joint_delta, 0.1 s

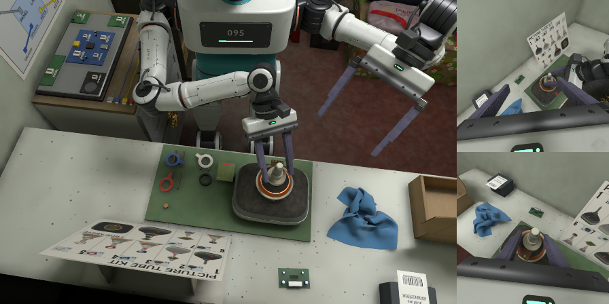R joints 87 -1 -70 92 -132 94 65, 532 121 217, 62 21 -75, 32 -95 0, 59. L joints 95 51 -38 91 -84 103 1, 511 250 415, 49 -47 -73, -69 -72 0, 128. Torso joints 297. Base. Camera 866 11 1017, -44 -3 -90, -3 100 -1

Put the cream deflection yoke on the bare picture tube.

R500501500501499499501501 B500500500
